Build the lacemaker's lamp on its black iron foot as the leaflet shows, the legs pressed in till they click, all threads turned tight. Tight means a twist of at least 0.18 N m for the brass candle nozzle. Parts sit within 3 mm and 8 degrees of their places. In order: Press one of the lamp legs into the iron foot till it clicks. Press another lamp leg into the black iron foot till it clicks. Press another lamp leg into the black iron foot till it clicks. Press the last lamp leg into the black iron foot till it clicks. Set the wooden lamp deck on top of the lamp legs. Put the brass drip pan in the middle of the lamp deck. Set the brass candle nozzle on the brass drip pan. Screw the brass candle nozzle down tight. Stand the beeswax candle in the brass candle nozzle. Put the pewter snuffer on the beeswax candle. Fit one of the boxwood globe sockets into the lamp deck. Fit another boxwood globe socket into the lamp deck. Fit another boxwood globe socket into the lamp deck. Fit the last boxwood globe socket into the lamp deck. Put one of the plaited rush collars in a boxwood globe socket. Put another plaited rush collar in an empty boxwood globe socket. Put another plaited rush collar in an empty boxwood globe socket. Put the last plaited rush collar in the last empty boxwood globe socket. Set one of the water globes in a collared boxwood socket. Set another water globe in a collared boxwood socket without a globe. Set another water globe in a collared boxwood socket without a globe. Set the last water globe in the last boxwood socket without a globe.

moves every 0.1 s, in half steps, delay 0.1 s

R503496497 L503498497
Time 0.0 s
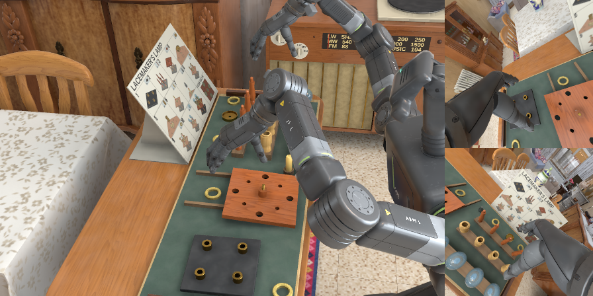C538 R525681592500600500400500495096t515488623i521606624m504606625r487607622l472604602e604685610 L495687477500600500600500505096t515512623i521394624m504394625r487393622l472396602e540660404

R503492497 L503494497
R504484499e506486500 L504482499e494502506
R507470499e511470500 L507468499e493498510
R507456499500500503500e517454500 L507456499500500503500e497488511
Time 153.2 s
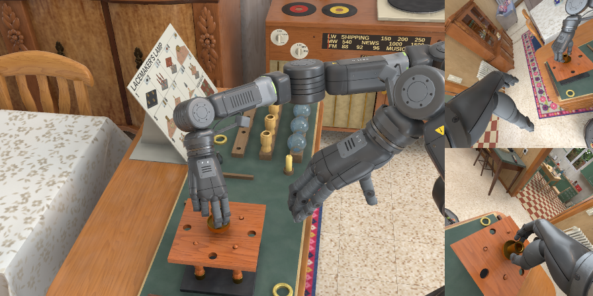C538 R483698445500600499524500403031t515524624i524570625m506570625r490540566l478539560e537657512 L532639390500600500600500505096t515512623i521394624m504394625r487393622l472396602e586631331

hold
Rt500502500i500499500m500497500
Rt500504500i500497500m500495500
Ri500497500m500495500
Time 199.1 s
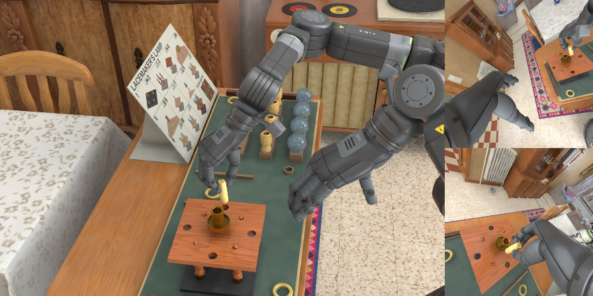C538 R484681448500600500410500457010t515533624i524559625m506556625r490543556l478542551e540636531 L532639390500600500600500505096t515512623i521394624m504394625r487393622l472396602e586630331

R489512480
hold
hold
hold
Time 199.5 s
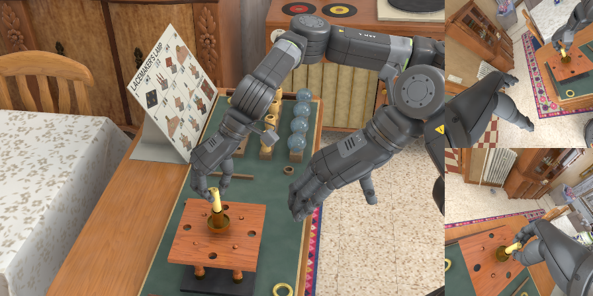C538 R482683446500600500410500457010t515533624i524559625m506556625r490543556l478542551e540637528 L532639391500600500600500505096t515512623i521394624m504394625r487393622l472396602e586630331

R503498503500500500500
Rt502510497i499493498
R501502504496500501500
R501504507492500503500
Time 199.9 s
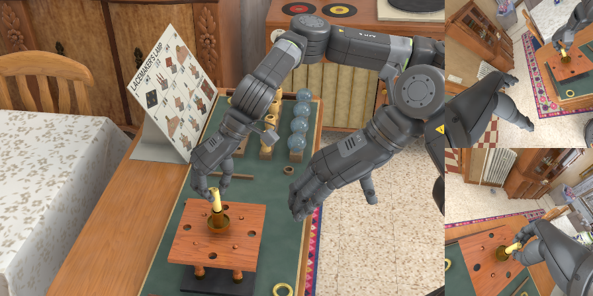C538 R482683445499600499410499457010t515533624i524559626m506556625r490543556l478542551e540638528 L532639390500600500600500505096t515512623i521394624m504394625r487393622l472396602e586631331

hold
hold
R503496503499500501500
R501498501
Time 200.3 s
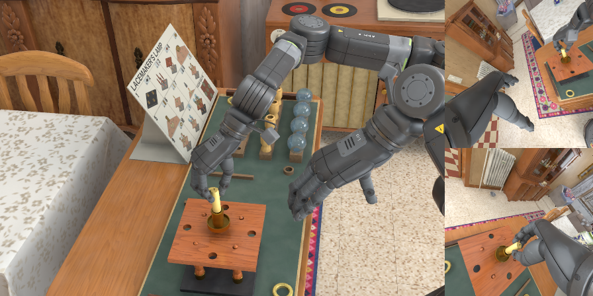C538 R482683446498600496410497457009t515533624i525559626m506556625r490543556l478542551e540639530 L532639390500600500600500505096t515512623i521394624m504394625r487393622l472396602e586631331

hold
hold
R503502503
R501506504
R501508504
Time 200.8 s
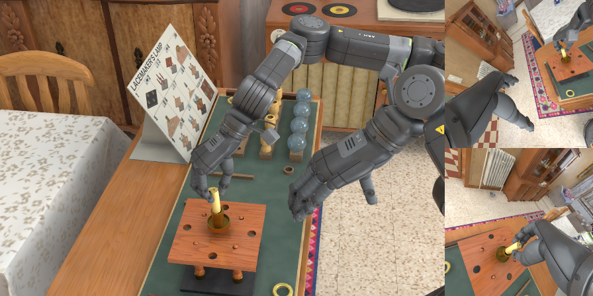C538 R482684446498600496410497457009t515533624i525559626m506556625r490543556l478542551e540639530 L532639390500600500600500505096t515512623i521394624m504394625r487393622l472396602e586631331

R503506503
R501504501
hold
R501498501
